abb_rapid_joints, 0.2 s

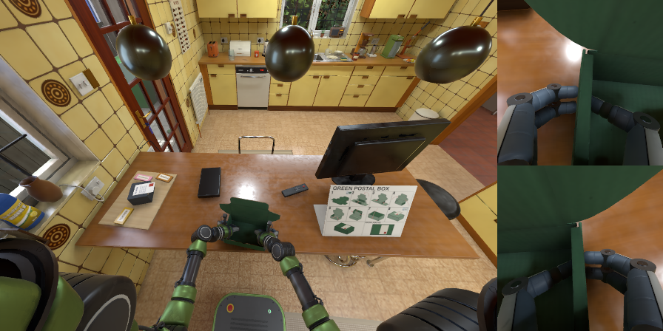R joints -22 -16 95 35 -33 82, 470 -72 16, 63 -9 -77, -12 -99 1, 6, tips 0 -11 128, 12 11 130, -12 11 130. L joints 1 -13 92 54 -60 47, 492 138 14, 63 -7 -77, -12 -99 0, 5, tips 0 13 128, 12 -10 130, -12 -10 130. Torso joints 752. Base. Camera 111 5 927, 68 4 -74, 6 -100 0
T_ROB_R: MoveAbsJ [-22.4,-16.3,95.0,35.4,-33.0,82.2], vmax, fine, tool0;
T_ROB_R: g_MoveTo 5.6;
T_ROB_R: Set_thumb [0.0,-11.4,127.7];
T_ROB_R: Set_index [11.5,11.4,129.5];
T_ROB_R: Set_middle [-11.5,11.1,129.5];
T_ROB_L: MoveAbsJ [0.9,-13.3,92.3,54.1,-60.1,46.7], vmax, fine, tool0;
T_ROB_L: g_MoveTo 5.4;
T_ROB_L: Set_thumb [0.0,12.7,127.6];
T_ROB_L: Set_index [11.5,-9.7,130.3];
T_ROB_L: Set_middle [-11.5,-9.9,129.9];
Set_torso [751.7];
Set_base [0.0,0.0,0.0];

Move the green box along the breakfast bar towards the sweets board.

T_ROB_R: MoveAbsJ [-22.5,-16.5,95.9,34.6,-33.5,83.2], vmax, fine, tool0;
T_ROB_R: g_MoveTo 0.0;
T_ROB_R: Set_thumb [0.0,-6.4,124.7];
T_ROB_R: Set_index [11.5,6.4,127.6];
T_ROB_R: Set_middle [-11.5,6.1,126.5];
T_ROB_L: MoveAbsJ [0.7,-13.5,93.2,53.8,-60.3,47.4], vmax, fine, tool0;
T_ROB_L: g_MoveTo 0.0;
T_ROB_L: Set_thumb [0.0,7.7,125.6];
T_ROB_L: Set_index [11.5,-3.7,128.3];
T_ROB_L: Set_middle [-11.5,-5.3,128.0];
Set_base [-0.1,0.0,0.0];
